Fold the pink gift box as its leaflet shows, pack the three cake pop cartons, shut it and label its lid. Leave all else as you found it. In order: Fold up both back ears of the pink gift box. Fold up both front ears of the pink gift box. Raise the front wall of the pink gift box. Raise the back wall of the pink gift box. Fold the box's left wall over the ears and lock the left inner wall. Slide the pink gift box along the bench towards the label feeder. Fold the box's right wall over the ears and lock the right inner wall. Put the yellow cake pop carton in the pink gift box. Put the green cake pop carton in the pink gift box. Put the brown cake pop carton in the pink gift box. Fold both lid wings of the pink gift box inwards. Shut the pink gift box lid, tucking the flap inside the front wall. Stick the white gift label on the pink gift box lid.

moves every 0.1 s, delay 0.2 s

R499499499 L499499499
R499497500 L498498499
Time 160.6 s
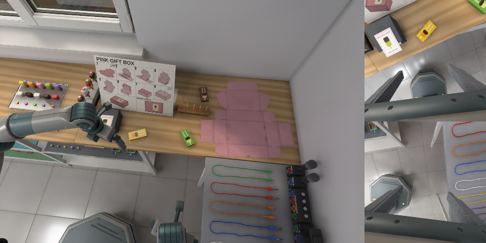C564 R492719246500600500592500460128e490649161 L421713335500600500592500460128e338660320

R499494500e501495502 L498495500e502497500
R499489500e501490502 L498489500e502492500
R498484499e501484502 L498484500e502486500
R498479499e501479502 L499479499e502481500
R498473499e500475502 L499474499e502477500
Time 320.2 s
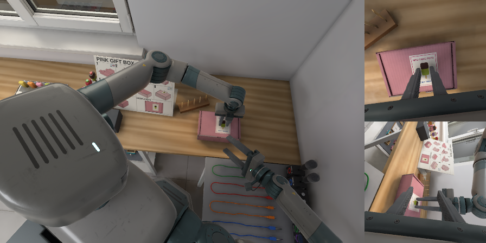C564 R550717334444533576505410543070e607653211 L555743369500600500599501488026e475652388

L497482492
L497481480e503490502
L495490471e506495498
L495503474
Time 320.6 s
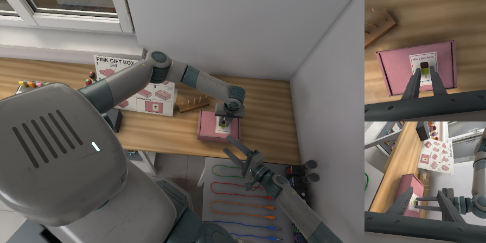C564 R550718334444533576505410543070e607653211 L555742368500600500599500488026e475651388

L497511485
R499499500 L498514495
L499513499
L499508500
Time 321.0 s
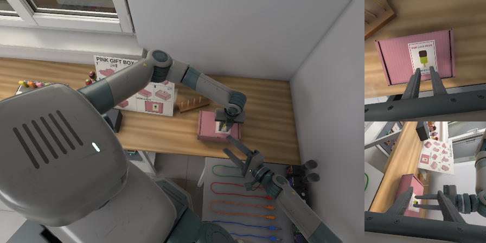C564 R550717333444533576505410543070e607653211 L554741360500600500599500488026e476651388

L498500500
L497483500
L495465500500500500540
L487453502500500500540
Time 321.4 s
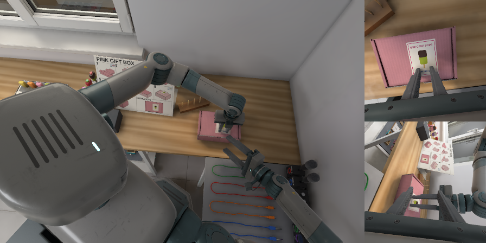C564 R550717334444533576505410543070e607653211 L554744360500600500599500488026e476653387

L476453504500500500535e482471522
L464460505
L457466506
L453471507
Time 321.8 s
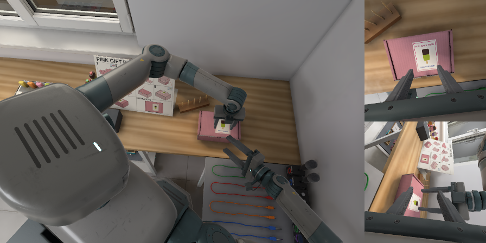C564 R550717334444533576505410543070e607653211 L550731361500600500599500488069e473646392

L454475507
L467482505
hold
L493497500
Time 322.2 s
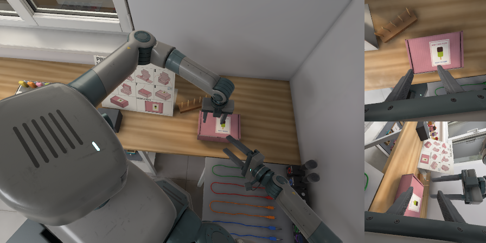C564 R550717334444533576505410543070e607653211 L536721364500600501599500488069e461639401

hold
hold
hold
hold
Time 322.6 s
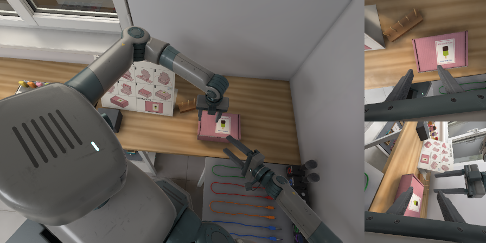C564 R550717334444533576505410543070e607653211 L532719364500600500599500488069e457638403

hold
R498498500 L497499500
hold
hold
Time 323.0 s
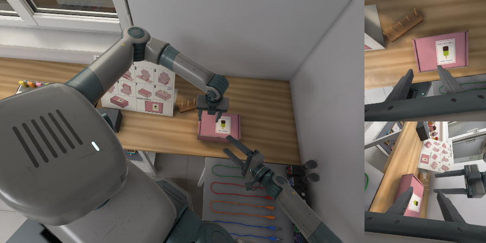C564 R550717334444533576505410543070e607653211 L532719364500600500599500488069e457638403

R498499500
hold
L499499500
hold
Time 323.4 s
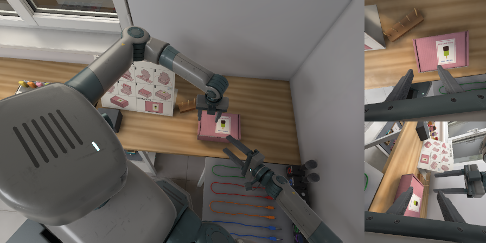C564 R550717334444533576505410543070e607653211 L531719364500600500599500488069e457638403

hold
hold
hold
hold
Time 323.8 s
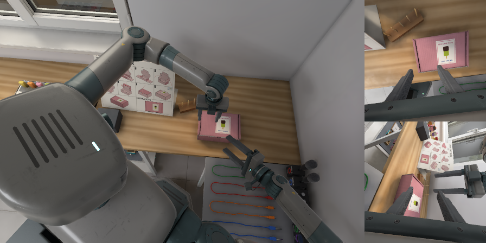C564 R550717334444533576505410543070e607653211 L531719364500600500599500488069e457638403

done
